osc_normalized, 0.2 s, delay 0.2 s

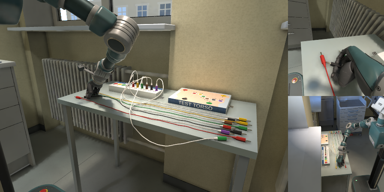R 386 -34 -4, -28 25 -93, 66 75 0, 0, tips 18 35 105, 19 57 107, 7 44 64, -10 42 57, -22 41 51. Base. Camera -287 -780 338, 82 47 -32, 49 -87 1

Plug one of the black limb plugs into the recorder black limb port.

[0.043, -0.033, 0.097, -0.059, -0.064, -0.013, 1.00, -0.002, -0.022, 0.016, -0.002, 0.014, 0.014, 0.000, 0.006, -0.005, -0.006, 0.005, -0.004, -0.003, 0.008, -0.008, 0.000, 0.000, 0.000]
